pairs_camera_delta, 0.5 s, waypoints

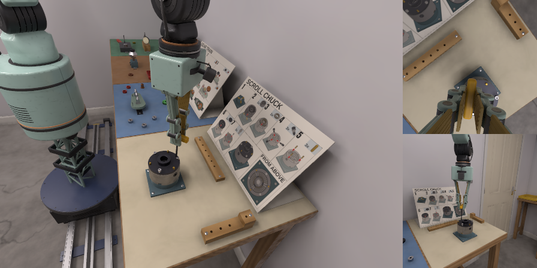R -69 5 575, -9 78 62, -41 54 -74, 14. Base. Camera 1419, 9 -78 -62

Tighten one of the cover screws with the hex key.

position x=+1 y=-4 z=-3 rotation rx=+2.2 ry=-18.9 rz=-14.9 grip=-4 | base forward=+0 left=+0 turn_left=+0.0
